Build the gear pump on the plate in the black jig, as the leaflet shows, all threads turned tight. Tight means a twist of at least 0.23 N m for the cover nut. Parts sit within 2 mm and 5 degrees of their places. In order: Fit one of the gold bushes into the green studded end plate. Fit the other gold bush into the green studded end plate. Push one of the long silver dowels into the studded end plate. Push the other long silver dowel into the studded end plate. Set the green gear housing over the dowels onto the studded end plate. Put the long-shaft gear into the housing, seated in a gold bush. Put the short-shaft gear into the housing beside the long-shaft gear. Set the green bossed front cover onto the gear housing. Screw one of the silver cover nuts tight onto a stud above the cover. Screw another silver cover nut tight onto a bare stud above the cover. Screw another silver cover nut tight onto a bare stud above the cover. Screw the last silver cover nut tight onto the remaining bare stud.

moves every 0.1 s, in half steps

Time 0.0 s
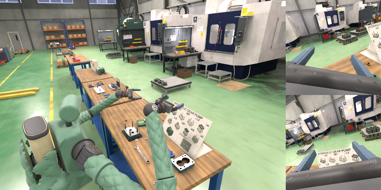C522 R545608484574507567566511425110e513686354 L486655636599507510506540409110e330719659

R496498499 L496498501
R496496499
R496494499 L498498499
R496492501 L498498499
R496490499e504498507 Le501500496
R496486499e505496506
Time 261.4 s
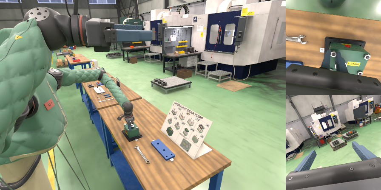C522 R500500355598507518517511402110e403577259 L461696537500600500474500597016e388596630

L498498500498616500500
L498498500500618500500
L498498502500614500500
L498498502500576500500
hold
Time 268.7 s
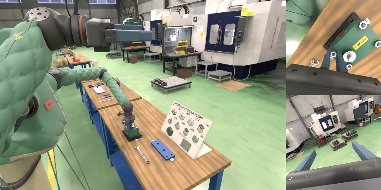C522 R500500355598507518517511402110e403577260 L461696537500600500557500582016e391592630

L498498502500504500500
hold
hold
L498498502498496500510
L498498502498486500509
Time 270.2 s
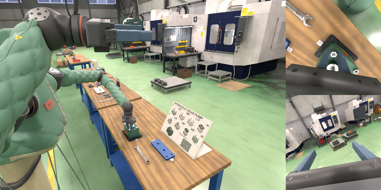C522 R500500355598507518517511402110e403577260 L461696537500600500412500547025e386600630

L498498502500380500500
L496498501500382500500
L498498502500382498500e497518495
L498498502500380498500
L500498502500380500500
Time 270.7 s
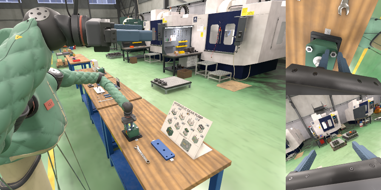C522 R500500355598507518517511402110e402576259 L461696537500600500417500445025e383604630

L496500501500384500500
L498498502500384500500e497520495
L498498500500380498500
L500498502500382500500
L498498502500384500500
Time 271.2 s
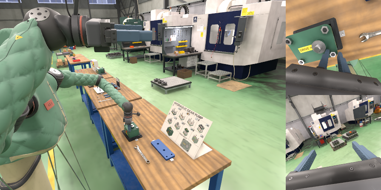C522 R500500355598507518517511402110e403577260 L461696536500600500507500400025e380610629

L498498502500382500500e495520495
L496498501500380500500
L498498502500382500500
L498500502500380500500e495524493
L500498502500388498500
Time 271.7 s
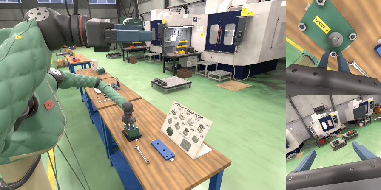C522 R500500355598507518517511402110e402576259 L460696536500600500591500458025e377615628

L500496502500424498500
L496500501500468500500
L498498502
hold
L498498502500500500488
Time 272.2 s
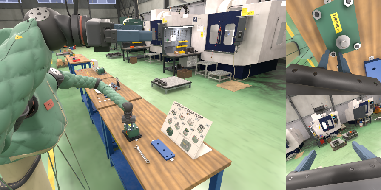C522 R500500355598507518517511402110e403577259 L461696536500600500600500490025e376617628

hold
hold
hold
L498498502500504500500
L498498502500528500500
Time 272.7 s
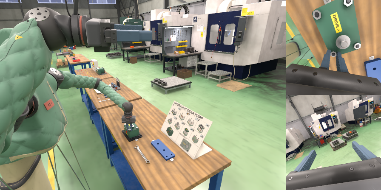C522 R500500355598507518517511402110e403577259 L461696536500600500599500488018e376617627

L498498502500560500500
L500498502500588500500
L500498502500606500500e518482502
L500498502500616500500
L500498502500616498500
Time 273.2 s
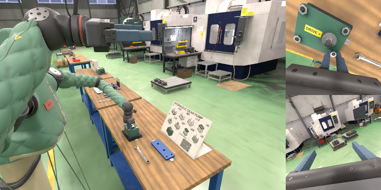C522 R500500355598507518517511402110e403577260 L461696537500600500555501417018e379613628

L500498502498616498500e518476502
L498498500498616500500
L498498500500616500500
L498498500500618500500
L498498500500618500500
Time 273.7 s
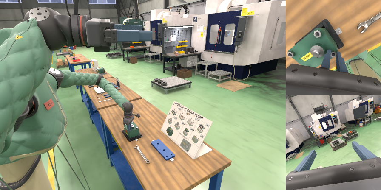C522 R500500355598507518517511402110e403577260 L461696537500600500456500410017e381608629

L498498500500618500500e518482500
L498498500500616500500
L498498500500618500500
L498498500500616500500e518480500
L498498502500616500500
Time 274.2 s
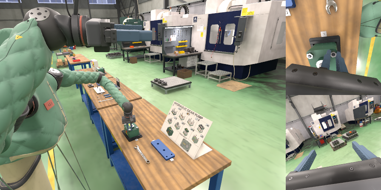C522 R500500355598507518517511402110e403577260 L461696537500600500400500494017e384603630

L498498500500614500500
L498498500500618500500
L498498500500618500500e519482498
L498498500500618500500
L498498500500616500500
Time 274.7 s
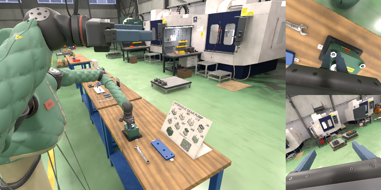C522 R500500355598507518517511402110e403577259 L461697537500600500445500583017e387598630

L498498500500616500500e519482496
L498498500500616500500
L498498500500616500500
L498498500500616500500
L498498500500614500500e521478496
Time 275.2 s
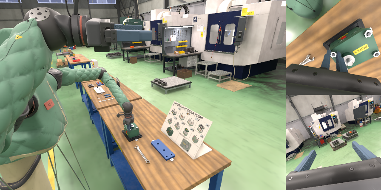C522 R500500355598507518517511402110e402576259 L461697537500600500544500590017e390593630

L498498500500576500500
L498498500500532500500
hold
hold
L498496500500494500510
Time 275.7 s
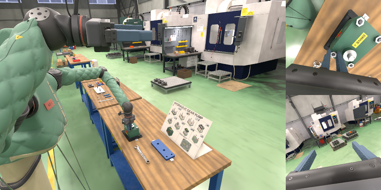C522 R500500355598507518517511402110e403577259 L461697537500600500564500577017e392591630

L498496500500486500508
L498496500500460500500
L498498500500430500500
L498498502500404500500
L498498502498390500500
